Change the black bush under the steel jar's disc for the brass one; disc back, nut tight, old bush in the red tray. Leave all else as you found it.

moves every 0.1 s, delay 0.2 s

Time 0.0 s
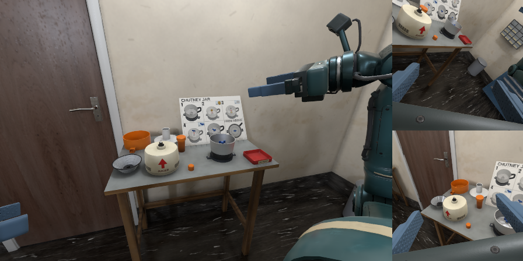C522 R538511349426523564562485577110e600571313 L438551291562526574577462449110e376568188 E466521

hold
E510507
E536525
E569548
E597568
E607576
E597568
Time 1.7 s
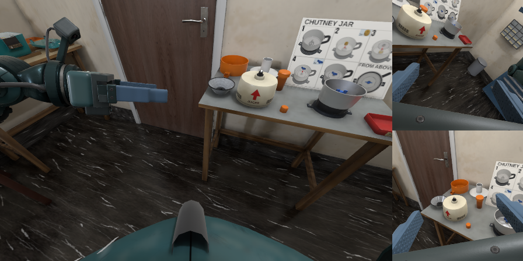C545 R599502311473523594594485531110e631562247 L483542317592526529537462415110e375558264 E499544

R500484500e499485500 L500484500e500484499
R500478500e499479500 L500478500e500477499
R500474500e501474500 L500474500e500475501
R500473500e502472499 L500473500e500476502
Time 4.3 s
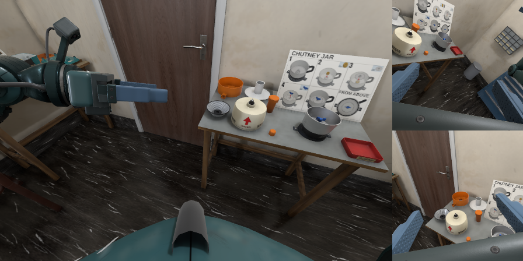C545 R599502311473523594594485531110e632561247 L483542317592526529537462415110e375558264 E499544

B503486500
B503483500
B503480500
B503478500
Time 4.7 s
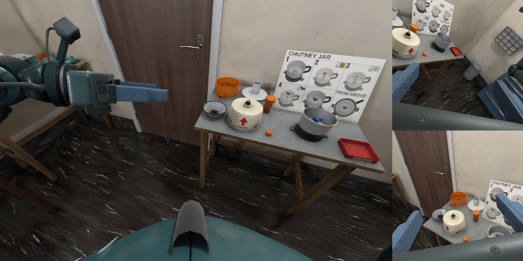C545 R599502311473523594594485531110e632561248 L483542317592526529537462415110e376558264 E499544

B504477499
B505475499
B505472500
B505470500
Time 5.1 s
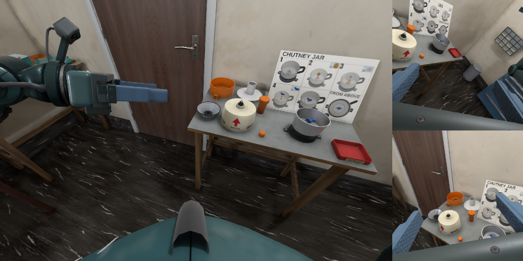C545 R599502311473523594594485531110e633561248 L483542317592526529537462415110e376558265 E499544

B505469500
B506467500
B506466500
B506464499
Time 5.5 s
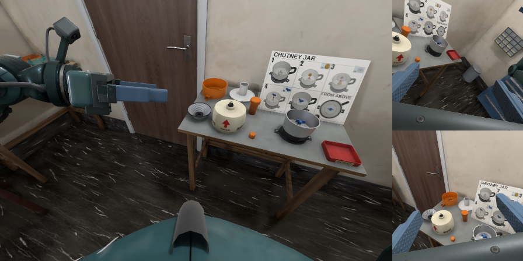C545 R599502311473523594594485531110e633561248 L483542317592526529537462415110e376558265 E499544

B506463499
B507462500
B507461500
B507460500
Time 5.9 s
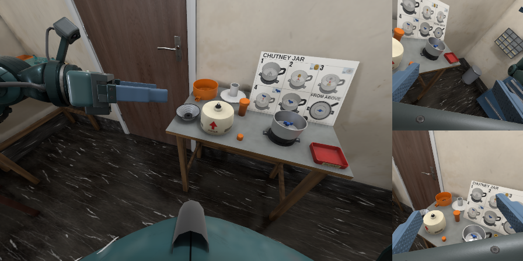C545 R599502311473523594594485531110e631561247 L483542317592526529537462415110e375558264 E499544

B507459499
B507458499
B507458499
B507458500
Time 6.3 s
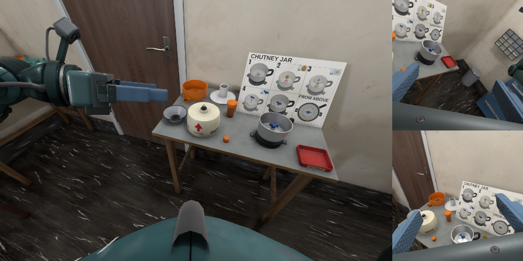C545 R599502311473523594594485531110e633561248 L483542317592526529537462415110e377558265 E499544

B507458500
B507458500
B507458500
B507459500
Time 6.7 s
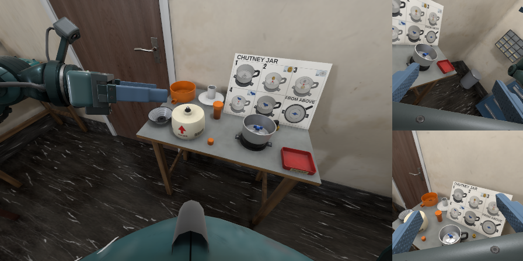C545 R599502311473523594594485531110e633561248 L483542317592526529537462415110e377558265 E499544

B507459499
B507460499
B507460500
B507462500
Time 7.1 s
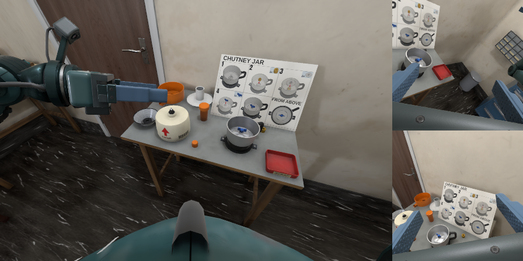C545 R599502311473523594594485531110e633561248 L483542317592526529537462415110e377558265 E499544

B507463500
B506464499
B506465500
B505467500
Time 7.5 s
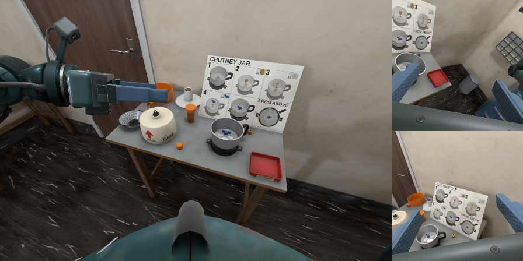C545 R599502311473523594594485531110e633561248 L483542317592526529537462415110e376558265 E499544

B505468500
B505470499
B505472499
B505474500
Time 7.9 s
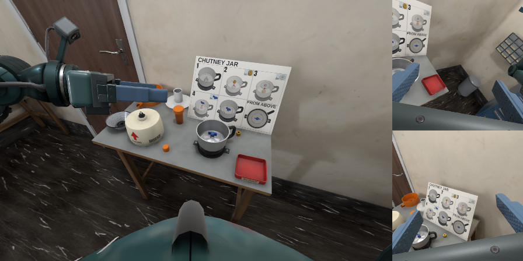C545 R599502311473523594594485531110e633561248 L483542317592526529537462415110e376558265 E499544

B504476500
B504478500
B503480500
B503482500
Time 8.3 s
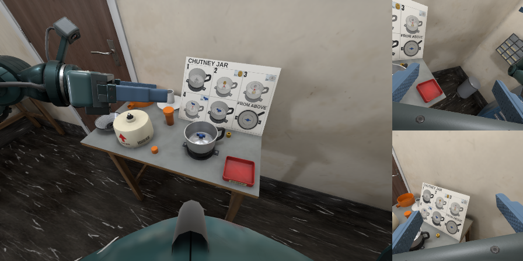C545 R599502311473523594594485531110e632561247 L483542317592526529537462415110e376558264 E499544

B503485500
B502488500
B502490500
B501492500
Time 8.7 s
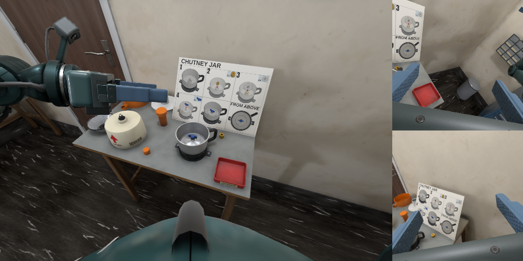C545 R599502311473523594594485531110e631561247 L483542317592526529537462415110e374558264 E499544

B501495500
hold
hold
hold
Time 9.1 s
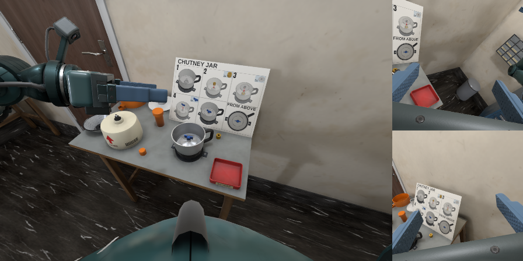C545 R599502311473523594594485531110e631561247 L483542317592526529537462415110e374558264 E499544

hold
R500501501500500500460 L501501501500500501460
R499506508500500500460 L502508504500502505460
R498513517499500500460 L503516508499503510460
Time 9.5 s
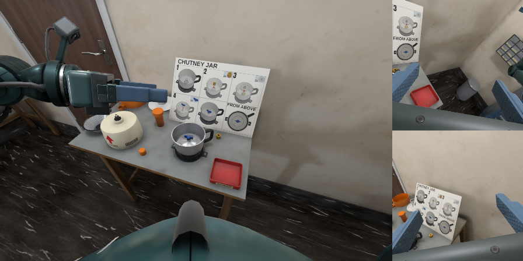C545 R599502311473523594594485531105e631561247 L483542317592527529537462415108e375558265 E499544

R496524530499500500460 L505523512499504515460
R493533539498500499460 L506527514499505518460
R490539542497499499460 L506529515499506519460
R486541541496499499463 L505529515498505519460
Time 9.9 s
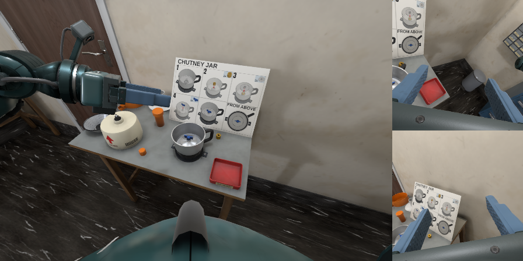C545 R597509320473524593594485531073e629567248 L485549320588541524538468414077e379558273 E499544

R483543538496499499500 L505529515498505519460
R480545535495499499500 L505529515499505520460
R476546532494499499500 L505528515499506520460
R473546528494499498500 L504527515499505519464
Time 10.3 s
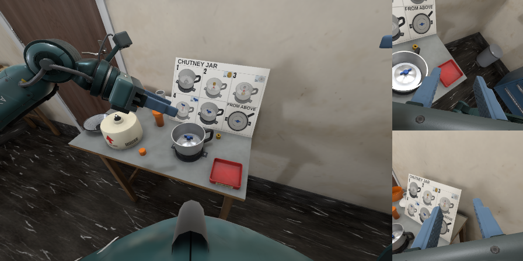C545 R591526336472529591593486533037e628570247 L487561327575564516539476411041e388557284 E499544

R470547523492499498500 L504527515499505519500
R468547519490498498500 L503528515499505519500
R466547514490498498500 L504527515499506519500
R464548510490498498500 L503527515499506519500
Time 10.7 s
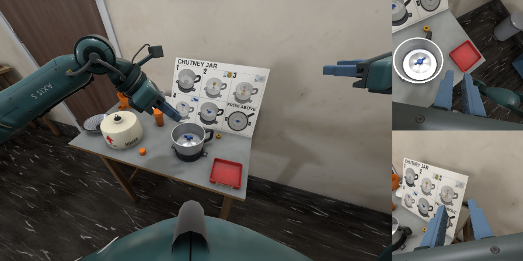C545 R579546347471540587592487536032e629566249 L489573333556583509537485408005e398553294 E499544

R463548504488498498500 L503525515499505519500
R463547499487498497500 L503525514499505519500
R464545492484497496500 L503525514499505519500
R465543487482497496500 L502525514499505518500
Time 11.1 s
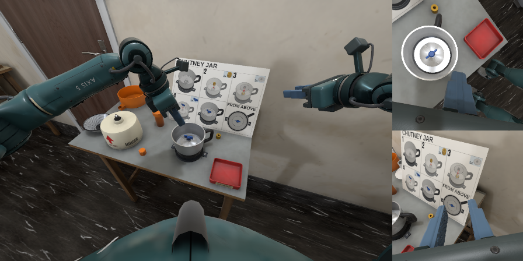C545 R564566351470554579591491541032e624571259 L490584339532595504532493405000e411550302 E499544

R466542482481497496500 L503527516499504515500
R467541480481496496500 L504530516500503512500
R474533482485497497500 L504528514500503510500
R482523487489498498500 L504522511500502507500
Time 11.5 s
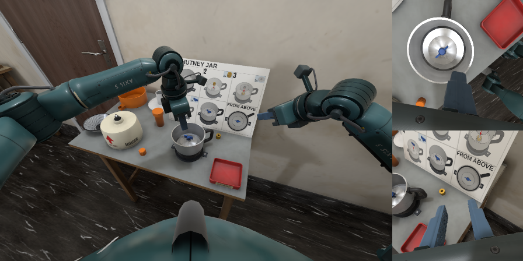C545 R548586343471576558588497547032e616578269 L491597346507600500526498403000e424549307 E499544

R491511493 L502512507500501504500
hold
L500500500
R500500500
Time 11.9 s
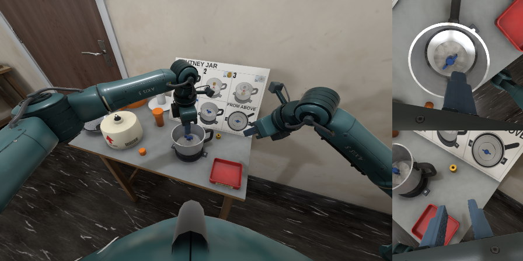C545 R543592340472582550587500549032e613580272 L492603349500600499524500403000e430550308 E499544

L501502500
L503514497
L506527494501500499500
L505528495
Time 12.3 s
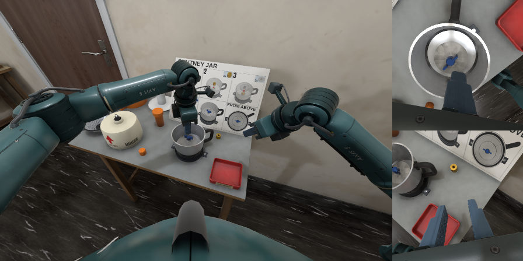C545 R543592340472582550587500549032e613580272 L493603349500600500524500403000e430551308 E499544

L503520499500501500500
L508510503500504500500
L514503507500508500500
L512500513500510500500
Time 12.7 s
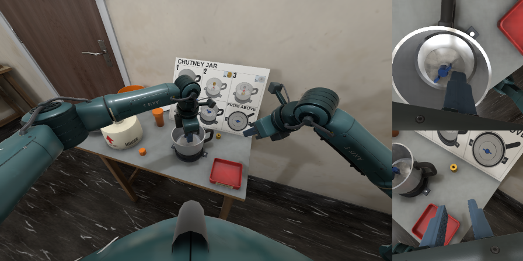C545 R543592340472582550587500549032e613580272 L494613348500600500523500403000e432556308 E499544

L505499518500510500500
L500499521501510500500
R500500500499500500500 L496499521501510500500
R500500500 L489499515501510500500
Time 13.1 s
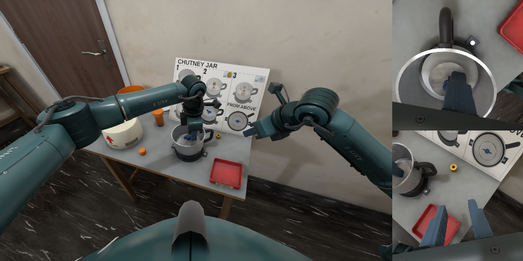C545 R543592340472582550587500549032e613580272 L498614353500600500509500400000e439555309 E499544

L482500508501510500500
L478500503501510500500
L478500499500510500500
L483500492500510500500
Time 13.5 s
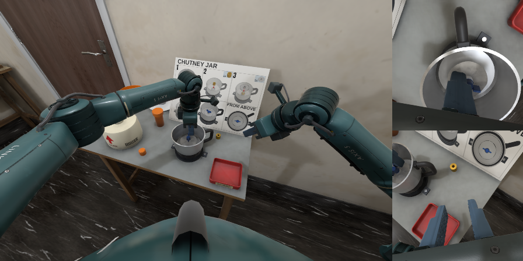C545 R543592340472582550587500549032e613580273 L494613358500600501494501400000e436554308 E499544

L490500484500510500500
L495500479500510501500
L498501478499510501500
L507501483499510500500
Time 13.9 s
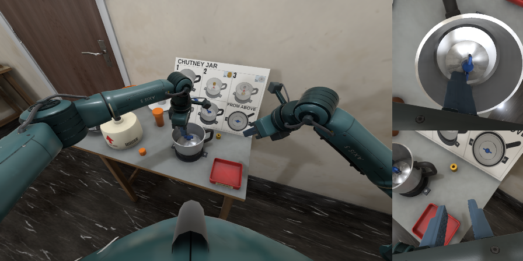C545 R543592340472582550587500549032e613580272 L488613354501600501480501402000e427554307 E499544

L514500488499510500500
L520500492500510500500
L522499495500510500500
L519499503500510500500
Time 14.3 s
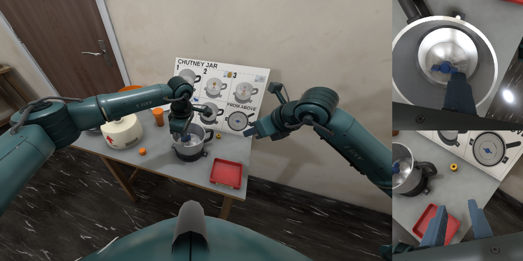C545 R543592340472582550587500549032e613580272 L491613348500600500466500406000e428554307 E499544

L514499513500510500500
L511500518500510499500
L509500519500510499500
L499499518500510500500
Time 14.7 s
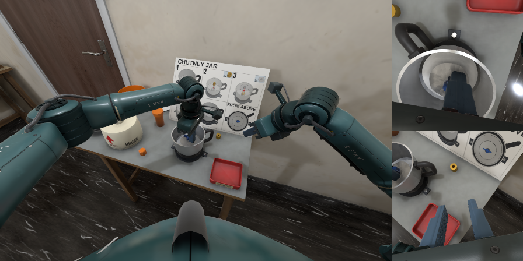C545 R543592340472582550587500549032e613580273 L498613350500600500453500412000e436554309 E499544

L489499516501510500500
L482500514501510500500
L480500511500510500500
L481500502500510501500
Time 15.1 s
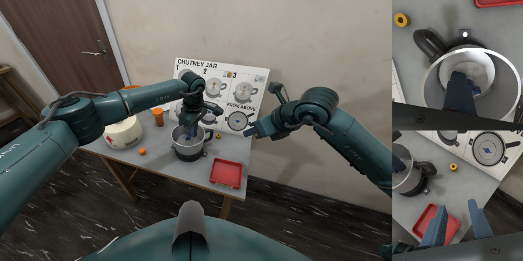C545 R543592340472582550587500549032e613580273 L496613358501600500439501421000e438553309 E499544

L483500492500510500500
L484500486500510500500
L486500484500509501500
L496500482500510501500
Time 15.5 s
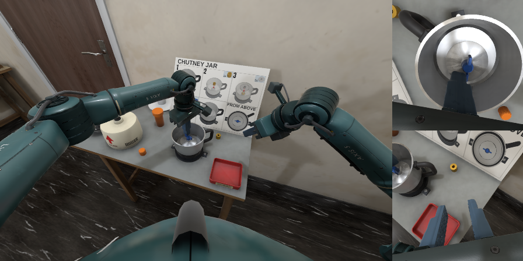C545 R543592340472582550587500549032e613580272 L488613356501600500428501431000e430553308 E499544

L506500482500510500500
L512500482499510500500
L515501484499510500500
L518500492500510500500
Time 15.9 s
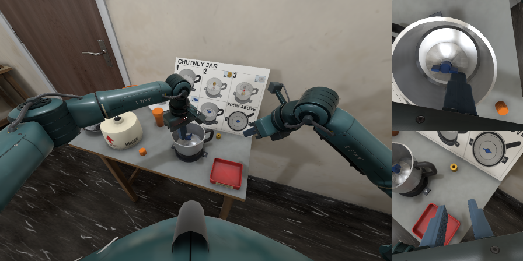C545 R543592340472582550587500549032e613580272 L488613350501600501420501440000e426553307 E499544

L519500502500510500500
L519500509500510500500
L518500512500511500500
L510499516500510500500
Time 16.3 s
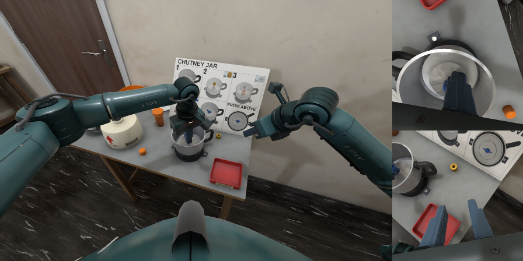C545 R543592340472582550587500549032e613580273 L496613349500600500411500454000e433553308 E499544

L500499519500510500500
L493499520500510499500
L490499519501510499500
L485500512501510500500
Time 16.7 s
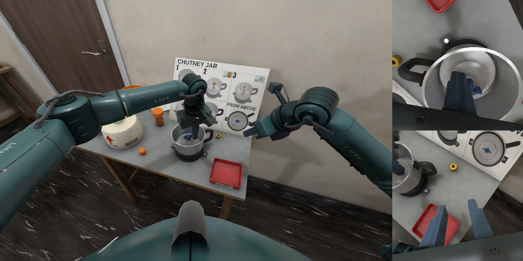C545 R543592340472582550587500549032e613580273 L498613354500600499406500466000e439552309 E499544

L482500504500509501500
L486500500500506501500
hold
L498501500500500500500
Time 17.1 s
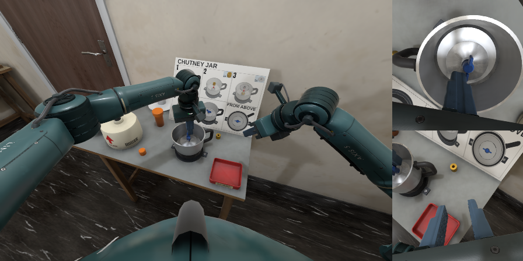C545 R543592340472582550587500549032e613580273 L493613358501600499402500479000e436551309 E499544

L499501500
L498501499500500500500
L492501497500504500500
L485501493500508500500
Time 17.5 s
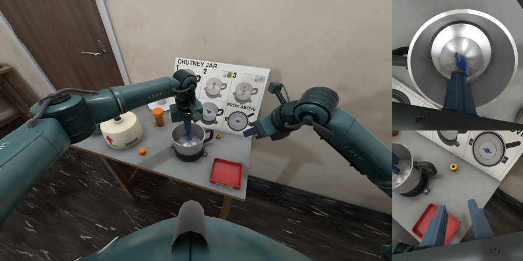C545 R543592340472582550587500549032e613580273 L492613358501600500402500480000e435551309 E499544

L487500487500510500500
L494500482500510500500
L501500479499510500500
L504500479499510501500
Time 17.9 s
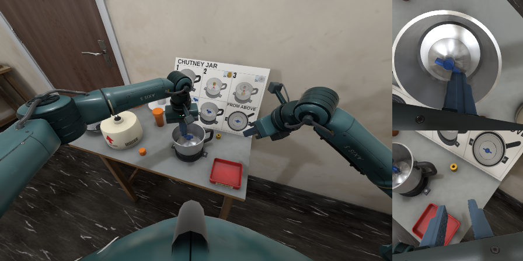C545 R543592340472582550587500549032e613580272 L487613354501600500400501492000e428551308 E499544

L511500485500510500500
L517500492500510500500
L522500497499511500500
L523500499499511500500
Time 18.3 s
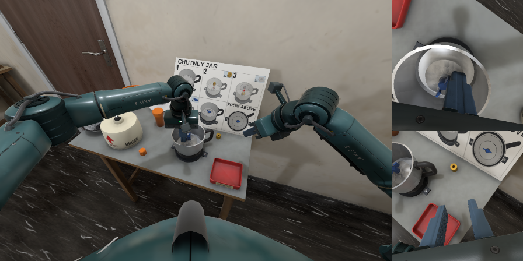C545 R543592340472582550587500549032e613580273 L490613348501600500400501505000e428552308 E499544

L518499508500510500500
L510499516500510500500
L505499520500510500500
L502500520501510499500
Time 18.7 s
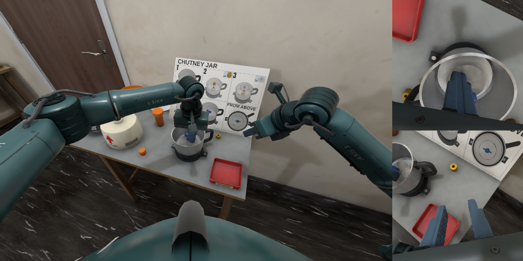C545 R543592340472582550587500549032e613580273 L498613351500600499402500522000e436551309 E499544

L494500518501510500500
L486500513500510500500
L481499510500510500500
L479499507501509500500
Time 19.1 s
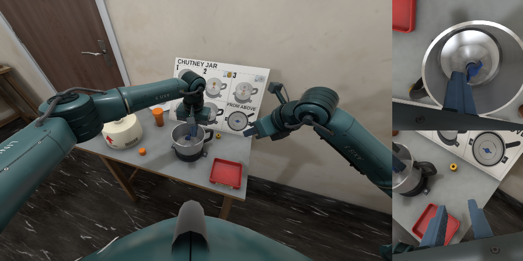C545 R543592340472582550587500549032e613580273 L496613357500600499407501536000e439551309 E499544

L480500498501510501500
L484500488500510501500
L488500482500510501500
L491500481500510500500
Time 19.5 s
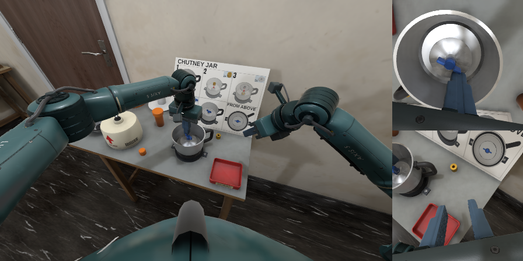C545 R543592340472582550587500549032e613580272 L489613357500600500412501547000e432550308 E499544

L496500485500510500500
L501499491499509500500
L503494496499506500500
L503488499499503500530
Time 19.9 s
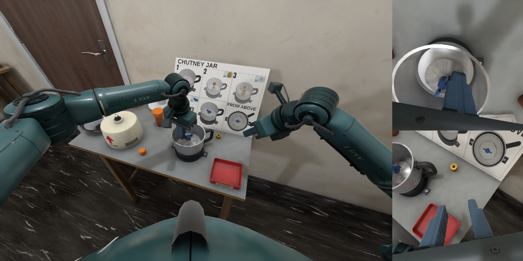C545 R543592340472582550587500549032e613580273 L487613351500600500419500559000e426550307 E499544

L512489504
L520496508500500500500
L517500506
hold
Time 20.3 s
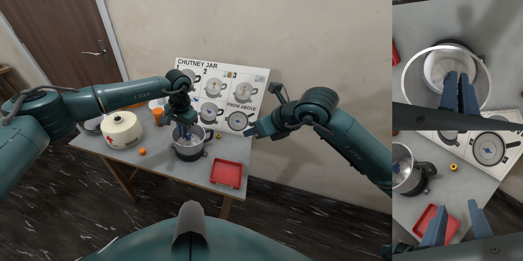C545 R544592340472582550587500549032e613580273 L490609352500600499422501563013e431549309 E499544

hold
hold
hold
L500507501
